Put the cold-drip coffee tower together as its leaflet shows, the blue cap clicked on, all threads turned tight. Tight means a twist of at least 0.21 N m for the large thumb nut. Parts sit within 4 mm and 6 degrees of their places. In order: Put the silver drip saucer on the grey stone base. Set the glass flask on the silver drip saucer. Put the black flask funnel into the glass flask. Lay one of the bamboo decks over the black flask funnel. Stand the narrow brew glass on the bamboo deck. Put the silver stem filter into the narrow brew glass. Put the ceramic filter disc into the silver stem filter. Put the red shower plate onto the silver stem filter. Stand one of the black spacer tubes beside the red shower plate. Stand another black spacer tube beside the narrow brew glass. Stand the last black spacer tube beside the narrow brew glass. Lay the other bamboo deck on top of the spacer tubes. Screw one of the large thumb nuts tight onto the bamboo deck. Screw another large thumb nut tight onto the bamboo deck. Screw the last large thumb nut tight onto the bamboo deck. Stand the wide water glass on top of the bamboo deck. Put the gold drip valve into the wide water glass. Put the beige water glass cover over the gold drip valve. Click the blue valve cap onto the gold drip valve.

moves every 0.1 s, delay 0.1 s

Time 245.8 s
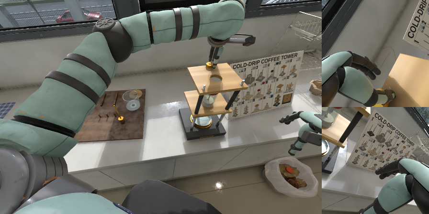C551 R588585287499600500539500592081t513490603i518589604m503590605e633545213 L554573363501600500474500403039t521486605i520435605m505434605e473534325 E522545

L489500503t493504500
L492500506t492500500
L495499508t492497500
L497499509t493493500
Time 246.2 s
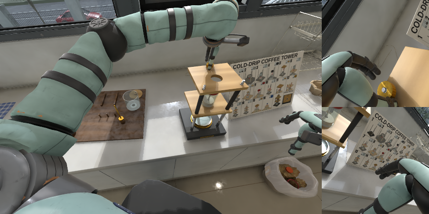C551 R588585287500600500539500592081t513490603i518589604m503590605e633545213 L550573365501600500474500403050t516496605i520435605m505434605e470534326 E522545

L500499510t495490500
L503499509t499488500
L506499507t503487500
L508499503t506487500
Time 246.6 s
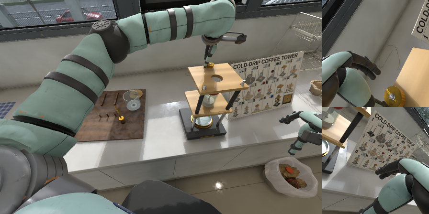C551 R589585287500600500539500592081t513490603i518589604m503590605e633545213 L551574369500600499474500403048t505495604i520435605m505434605e472535326 E522545

L510499499t508489500
L510499495t510491500
L509499492t513493500
L506499489t513498501
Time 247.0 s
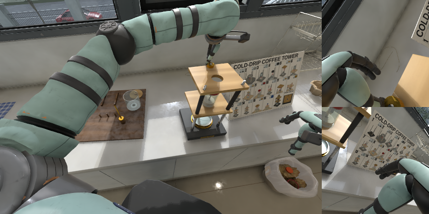C551 R589585287500600500539500592081t513490603i518589604m503590605e634545213 L554573369500600499474499403035t504482603i520435605m505434605e476535325 E522545

L502499487t510505501
L498499486t507511502
L494499487t504515502
L491499490t499517502
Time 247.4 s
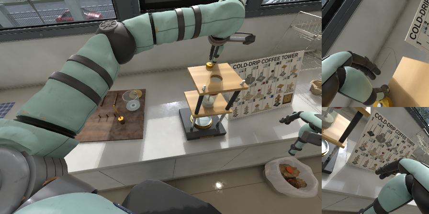C551 R588585287499600500539500592081t513490603i518589604m503590605e632545212 L555573365500600500474500403026t520473602i520435605m505434605e475534324 E522545

L489499495t497515501
L490499498t496512501
Lt492508501
hold
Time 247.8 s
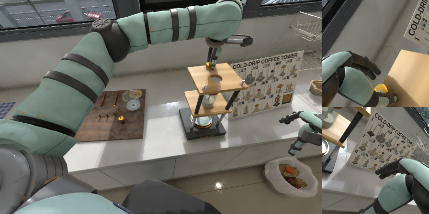C551 R588585287500600500539500592081t513490603i518589604m503590605e633545213 L552573363501600500474500403044t521491604i520435605m505434605e471534326 E522545

Lt492500500
Lt493497500
Lt494495500
Lt495494500
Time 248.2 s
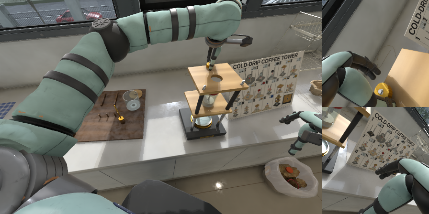C551 R588585287499600500539500592081t513490603i518589604m503590605e633545213 L552573363500600500474500403047t514494605i520435605m505434605e471534326 E522545

Lt497493499
Lt498493499
Lt498492499
L497499501t499492499
L494499503t499491499
L492499506t500491499
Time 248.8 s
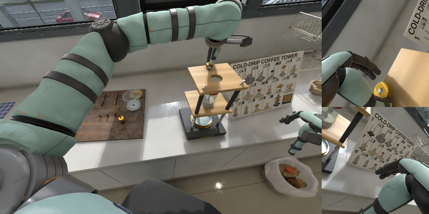C551 R588585287500600500539500592081t513490603i518589604m503590605e633545213 L552573363500600500474500403044t511491604i520435605m505434605e471534326 E522545

L493499510t499490499
L495499512t499488499
L500499511t501486500
L504499510t504487500
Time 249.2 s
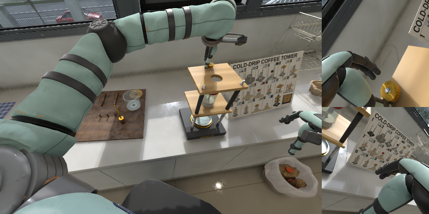C550 R589585287500600500539500592081t513490603i518589604m503590605e633545214 L550573366500600500474500403044t508491604i520435605m505434605e470535327 E522545

L507499506t506491500
L508499502t504499500
L508498499t503504500
L507498496t503507501
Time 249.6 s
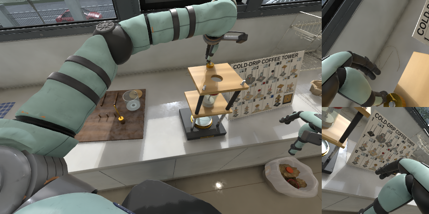C551 R588585287500600500539500592081t513490603i518589604m503590605e633545213 L552574369500600499474499403031t511478603i520435605m505434605e474535325 E522545

L506498492t504509501
L505499489t504511502e504495497
L502499487t505514502e501496499
L499499485t505518502
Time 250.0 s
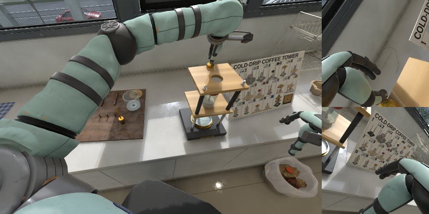C551 R588585287500600500539500592081t513490603i518589604m503590605e633545212 L555574368500600500474500403028t511475603i520435605m505434605e477534323 E522545

L496500484t505522502
L494501485t504527502
L491503488t502531502
L489503491t499535501
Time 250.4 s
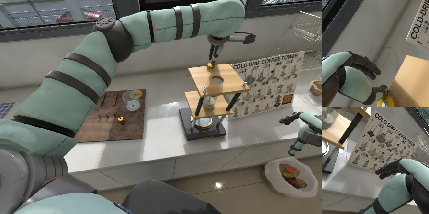C551 R588586287499600500539500592081t513490603i518589604m503590605e633545212 L554572364501600500475500403024t517471602i520435605m505434605e474533324 E522545

L487503490t495538500
L486501490t492541499
L490497491t489543498
L494495492t488542497
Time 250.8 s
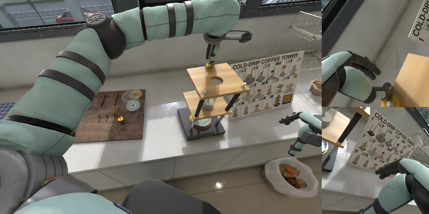C551 R588586286499600500539500592081t513490603i518589604m503590605e632545212 L550571363501600499475500403028t523475603i520435605m505434605e469531325 E522545

L497497493t489536495
L498499493t491529495
hold
Lt496520495
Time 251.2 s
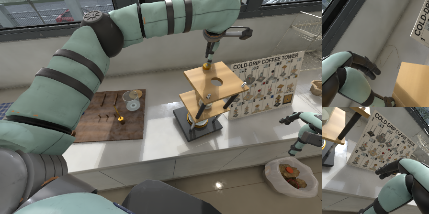C551 R588586286500600500539500592081t513490603i518589604m503590605e633545212 L549569363500600499475499403045t514492605i520435605m505434605e469530325 E522545

Lt498516496
Lt498512496
L500501492t499510497
L502500490t501509497
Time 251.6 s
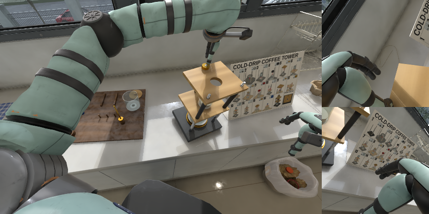C551 R588586286499600500539500592081t513490603i518589604m503590605e633545212 L549569362500600499475499403043t511490604i520435605m505434605e469530325 E522545

L502499490501500500500
L502498494t501492501
L501503498t501488503
L500508500t501489502
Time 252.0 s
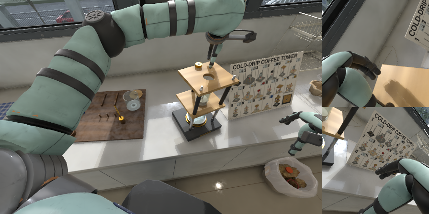C550 R589585287500600500539500592081t513490603i518589604m503590605e633545213 L551569360500600500474500403051t512498602i520435605m505434605e470530326 E522545

L499509500t501494501
L498506499
L498502498
hold
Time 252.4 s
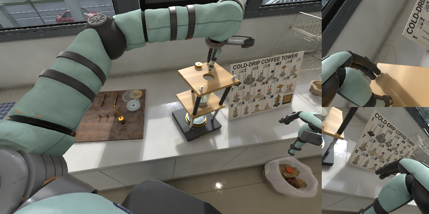C551 R588586287500600500539500592081t513490603i518589604m503590605e633545213 L551573360500600500474500403040t513487604i520435605m505434605e470532325 E522545

hold
hold
hold
hold
hold
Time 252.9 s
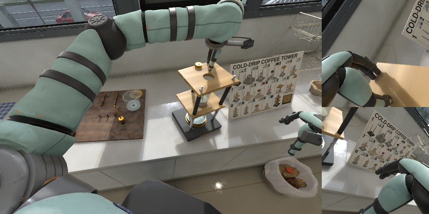C551 R588586287500600500539500592081t513490603i518589604m503590605e633545213 L551573360500600500474500403040t513487604i520435605m505434605e470532326 E522545

L498498500
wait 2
L498499499
hold
L487499500
L466499502
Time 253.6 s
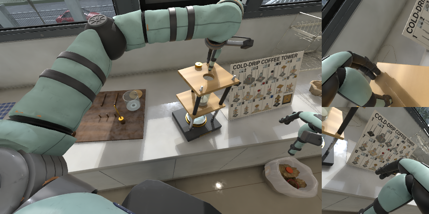C551 R588585287500600500539500592081t513490603i518589604m503590605e633545213 L551573360500600500474500403040t513487604i520435605m505434605e470532326 E522545

L463499503
L479499502
L494499500
hold
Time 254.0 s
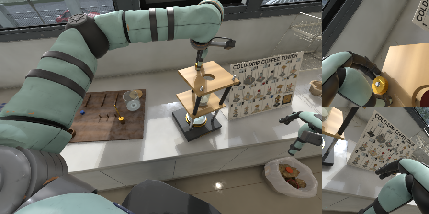C551 R589585287500600500539500592081t513490603i518589604m503590605e634545213 L540573361501600500474500403040t513487604i520435605m505434605e459532328 E522545

hold
hold
Lt500498500i500503500m500503500
Lt500496500i500505500m500505500
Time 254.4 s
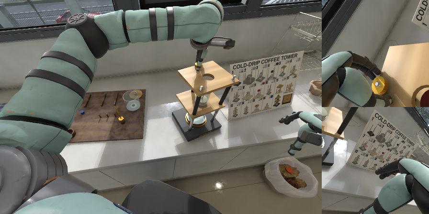C551 R588586287499600500539500592081t513490603i518589604m503590605e633545213 L540574361500600500474500403040t513487604i520435605m505434605e459532328 E522545

Lt500496500i500502500
Lt500496500i500499500m500505500
Lt500496500m500505500
Lm500505500
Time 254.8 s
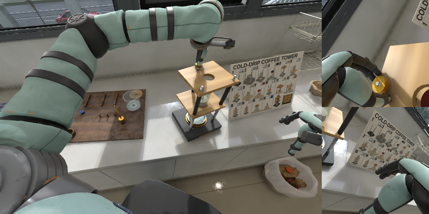C551 R589585287500600500539500592081t513490603i518589604m503590605e633545213 L540573361500600500474500403033t513484604i520438605m505439605e459532328 E522545

Lt500497500m500505500
Lt500497500m500502500
Lt500496500m500499500
Lt500495499i500503500m500503499
Lt501484496i499509499m500509497
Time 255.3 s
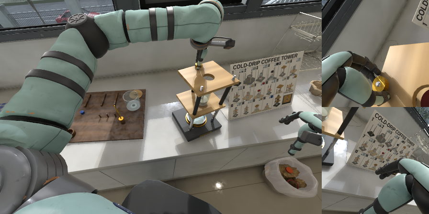C551 R589585287500600500539500592081t513490603i518589604m503590605e633545213 L540573361500600500474500403028t513480604i520435605m505443605e459532328 E522545

Lt502473490i499514497m499515494
Lt503472489i499514497m499516493
Lt503471488i499511497m499518493
Li499511497
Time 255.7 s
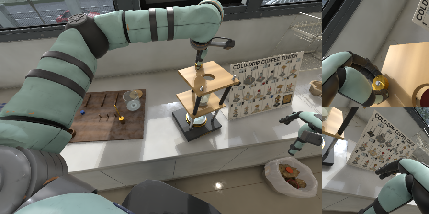C551 R589585287500600500539500592081t513490603i518589604m503590605e633545213 L540574361500600500474500403020t513477604i519443604m505445605e459532328 E522545

Lt504471488
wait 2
L500500499
L500502499
L500503499
L500505499500501500500
L500505500500506500500
L500505500499512500500
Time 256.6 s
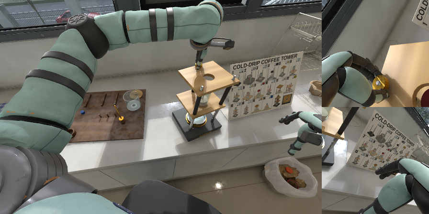C550 R589585287500600500539500592081t513490603i518589604m503590605e633546213 L540574362500600501474501403020t513477604i520443604m505446605e459532329 E522545

L500505499499514500500
L500505499500514500500
L501504499500509500500t500471487m500515493
hold
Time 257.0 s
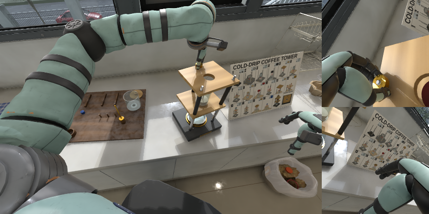C550 R589585288500600500539500592081t513490603i518589604m503590605e634546214 L540574362500600500456500410019t517476604i520443604m504447605e456535330 E522545

Lt497471488
hold
L501504499500502500500
L501504499500509500500
L501504499500515500500t496471488i499512497
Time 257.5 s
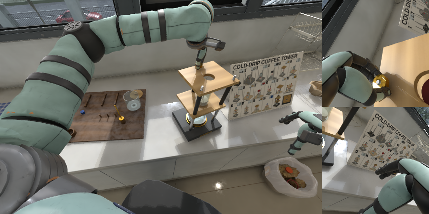C550 R589585287500600500539500592081t513490603i518589604m503590605e634546214 L540574362500600500453500412019t517476604i520443604m505447605e455536330 E522545

L501504498500511500500
Lt494472488
L502504498500502500500
hold
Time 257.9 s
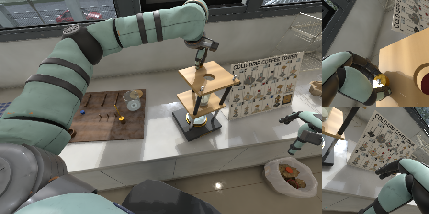C551 R589585287500600500539500592081t513490603i518589604m503590605e634546213 L540574362500600500442500419019t518476604i520442605m505447605e453537330 E522545

Lt493472488m500514494
Lt495479492i499509498m500511496
L502502498t497492498i500503499m500504499
L502499498t500501500i500499500m500499500
Lt500501500i500499500
